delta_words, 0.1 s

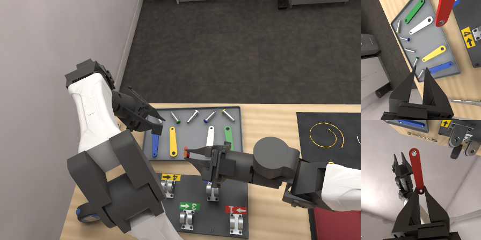R -66 556 227, -96 7 27, -22 45 -87, 16. L -152 601 342, 39 88 26, -62 46 -63, 23. Camera 720, -14 86 49, 99 16 0

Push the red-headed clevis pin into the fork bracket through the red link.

R right 5 up 29 near 7 tipnear 10 ccw 2 close 3 L left 11 down 22 away 34 tipnear 1 cw 3 tipleft 9
